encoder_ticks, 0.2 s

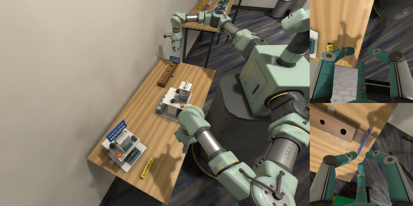R joints 103 69 -105 69 -119 108 -100, 472 -581 176, -1 1 -100, -43 -90 -1, 23, tips 0 -20 146, 17 10 146, -17 10 147. L joints 106 56 -102 119 -115 105 -128, 423 270 200, 0 0 -100, -92 -39 0, 35, tips 0 26 146, 22 -13 146, -22 -13 146. Torso joints 306. Base. Camera 494 548 884, 11 -60 -79, -99 -9 -7
3221,2839,850,2836,697,3281,910,23,0,-20,146,17,10,146,-17,10,147,3256,2683,888,3403,742,3242,595,35,0,26,146,22,-13,146,-22,-13,146,306,0,0,2048

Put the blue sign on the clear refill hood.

3128,2837,866,2812,740,3171,892,23,0,-20,147,17,10,146,-17,10,147,3256,2684,888,3403,742,3243,595,36,0,26,146,23,-13,147,-22,-13,146,306,0,0,2048
